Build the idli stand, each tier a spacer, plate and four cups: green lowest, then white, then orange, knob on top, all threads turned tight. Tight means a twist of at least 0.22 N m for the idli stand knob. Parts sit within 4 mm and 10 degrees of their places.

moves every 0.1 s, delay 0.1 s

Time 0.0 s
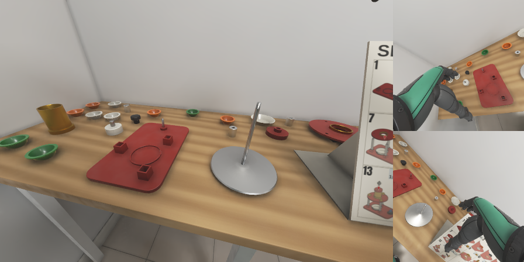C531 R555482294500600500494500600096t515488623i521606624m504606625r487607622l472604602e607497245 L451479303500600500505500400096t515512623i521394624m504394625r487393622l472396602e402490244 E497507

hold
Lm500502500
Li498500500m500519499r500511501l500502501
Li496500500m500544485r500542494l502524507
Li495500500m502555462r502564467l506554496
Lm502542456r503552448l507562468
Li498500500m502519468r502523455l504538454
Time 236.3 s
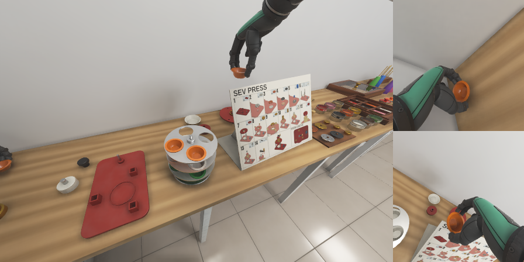C540 R532529355500600500472500596054t515511625i524580625m506580626r490541562l479539556e598512278 L314602323490599498534502406054t515489625i524419625m507419625r490460563l479461557e371539232 E500532

L519471502500501500500
L533468503500503500500
L546468505500505500500
L555471505500506500500e501483483
L559474506500506500500
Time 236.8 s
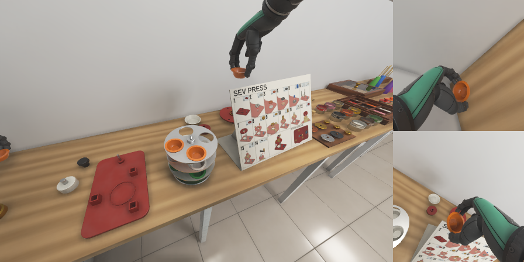C540 R532529355500600500472500596054t515511625i524580625m506580626r490541562l479539556e598512278 L327588324489599499531502405054t515489625i524419625m507419625r490459562l479460556e371530225 E500532

L561477506500506500500
L562479506500506499500
L562481506499506499500
L562482506499507499500
L563484506500507499500
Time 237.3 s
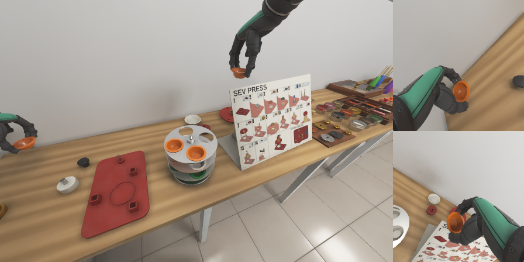C540 R532529355500600500472500596054t515511625i524580625m506580626r490541562l479539556e598512278 L358576328488599500521502402054t515489625i524419625m507419625r490459562l479460556e372525220 E500532

L563484505500507499500
L564485505500507499500
L564486505500507500500
L563488505500507500500
L563488505500507499500
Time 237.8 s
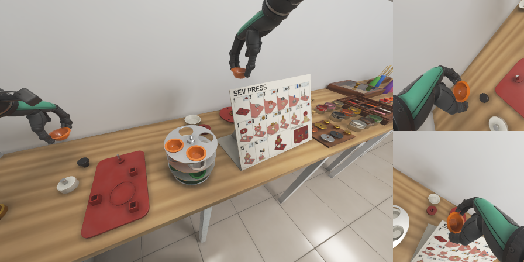C540 R532529355500600500472500596054t515511625i524580625m506580626r490541562l479539556e598512278 L391568331488599501508502400054t515489625i524419625m507419625r490459562l479460556e371530226 E500532

L563489505500508499500
L564490505500508500500
L565492505500508500500e518532554
L565493504499508500500e523525554
L565494504499508500500e527519552
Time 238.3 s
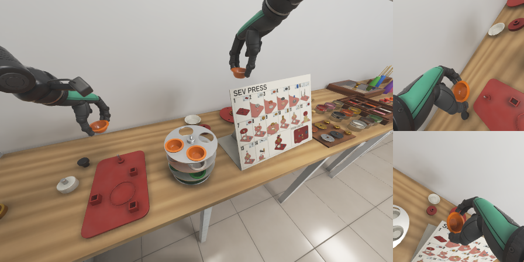C540 R532529355500600500472500596054t515511625i524580625m506580626r490541562l479539556e598512278 L424563333489599503495502400054t515489625i524419625m507419625r490459562l479460556e375547248 E500532

L565495504500508500500
L565497504500508500500
L565499504500508499500
L565501504500508499500
L564503503500508499500
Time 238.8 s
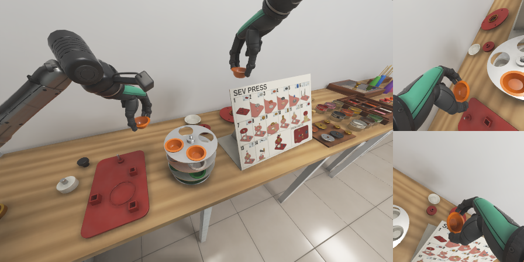C540 R532529355500600500472500596054t515511625i524580625m506580626r490541562l479539556e598512278 L457561336489599503481501402054t515489625i524419625m507419625r490459562l479460556e392554274 E500532

L559504502501508500500
L552506502501507500500
L540507502500505500500
L528506501500504499500
L514503500
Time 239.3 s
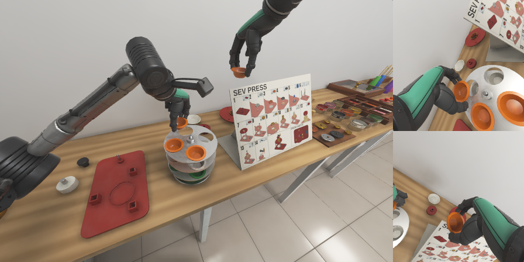C540 R532529355500600500472500596054t515511625i524580625m506580626r490541562l479539556e598512278 L486564337489599505469501405054t515489625i524419625m507419625r490459562l479460556e412556288 E500532

L504501500
hold
hold
hold
hold
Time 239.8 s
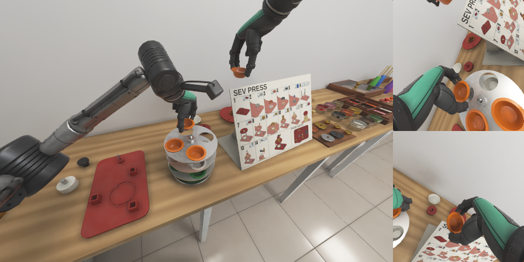C540 R532529355500600500472500596054t515511625i524580625m506580626r490541562l479539556e598512278 L490564337491599505467502406054t515489625i524419625m507419625r490459562l479460556e414557289 E500532

L500507500e497500499
L500514501
L500515501
L500511501
L500506500
